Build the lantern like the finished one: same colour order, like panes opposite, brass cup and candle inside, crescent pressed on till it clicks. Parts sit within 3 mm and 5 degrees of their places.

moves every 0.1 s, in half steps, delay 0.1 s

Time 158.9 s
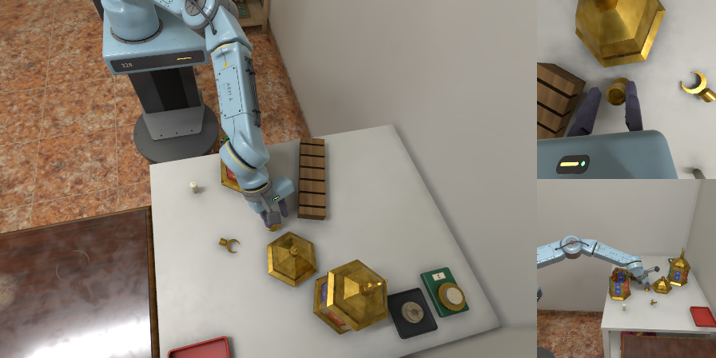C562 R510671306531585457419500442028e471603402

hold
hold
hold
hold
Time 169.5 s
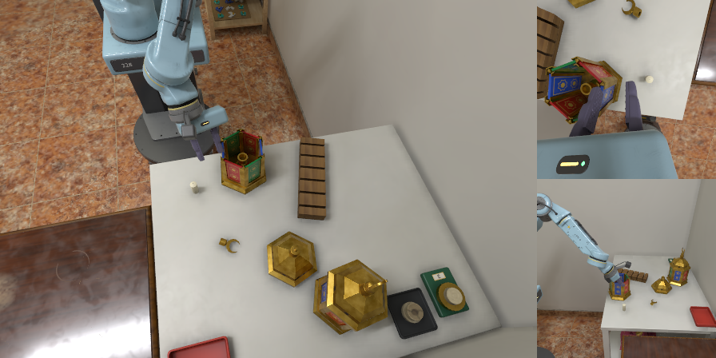C562 R468646334528580446412499452035e464556425

R456514478476508487500e507522481
R456516478476508487500e516536479
R462534481480506488500e515546469
R473556486486504492500e518558463
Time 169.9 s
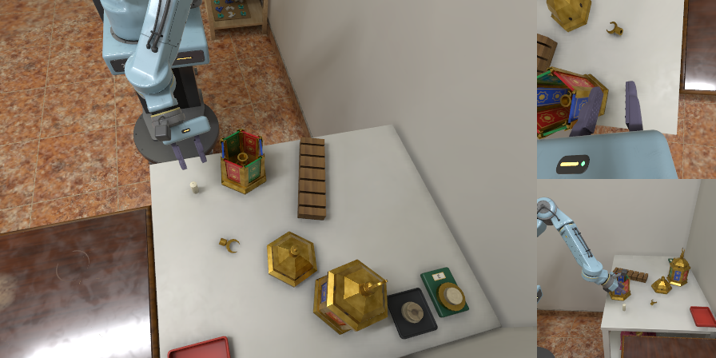C562 R459650330531569434410499457035e465560422

R486564490491504495500e519558468
R497552497e516546479
R500530500
hold
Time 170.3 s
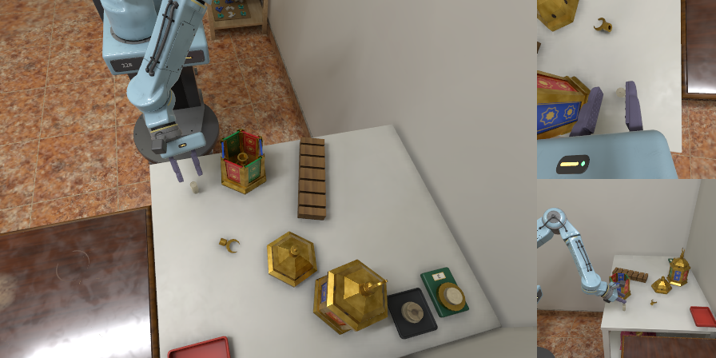C562 R457662329532564430409500458035e469572415

hold
R500500500
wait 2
R502512501
R504524499
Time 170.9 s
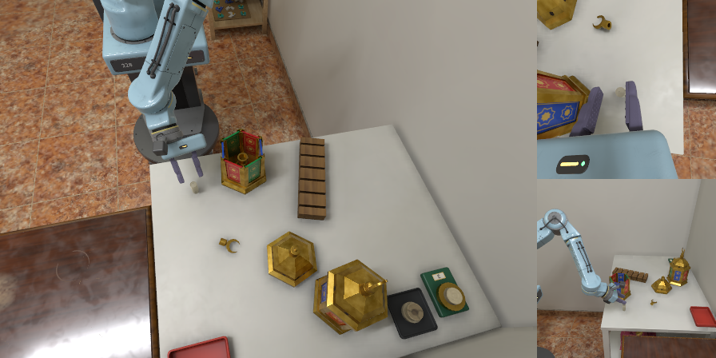C562 R457662329532564430409500458035e469573415

R506532500502498501500
R506532500
R506530500
R506524502
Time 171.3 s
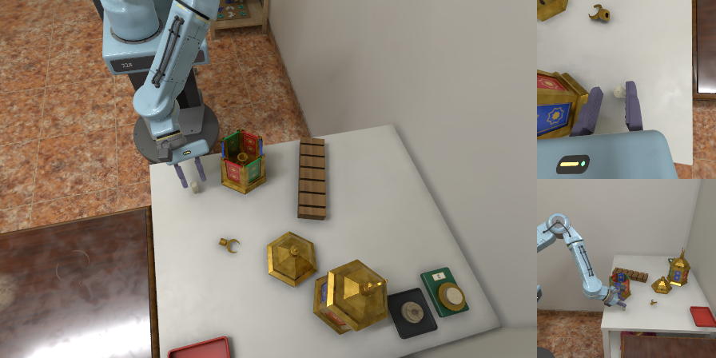C562 R458669329532565431409500458035e471577413

R504512501
hold
hold
R499500502500500500478
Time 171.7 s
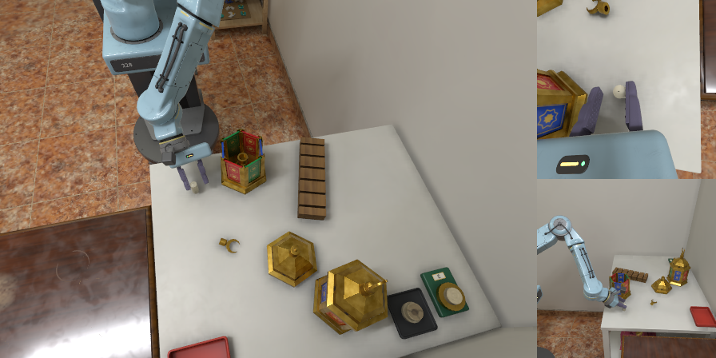C562 R459671329532565431409500458035e472580412

hold
hold
hold
R500500500500500500494
